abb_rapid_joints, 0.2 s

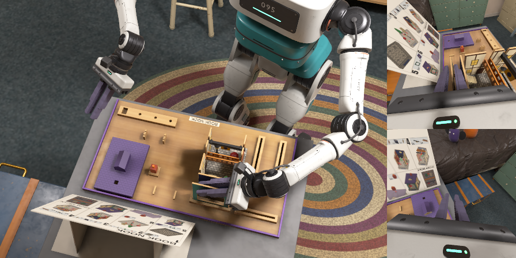R joints 78 49 -73 97 -138 72 60, 674 -296 213, 73 -13 -67, -18 -98 0, 18. L joints 61 31 -49 61 -82 66 -56, 658 116 136, 28 -73 -62, -93 -36 0, 17. Torso joints 338. Base. Camera 1112 441 1550, -38 -29 -88, -58 81 -2
T_ROB_R: MoveAbsJ [78.0,48.7,-72.9,96.5,-137.5,72.3,59.9], vmax, fine, tool0;
T_ROB_R: g_MoveTo 17.6;
T_ROB_L: MoveAbsJ [61.5,30.7,-48.9,61.1,-82.4,65.7,-56.2], vmax, fine, tool0;
T_ROB_L: g_MoveTo 17.2;
Set_torso [337.9];
Set_base [0.0,0.0,0.0];

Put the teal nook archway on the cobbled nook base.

T_ROB_L: g_MoveTo 0.2;
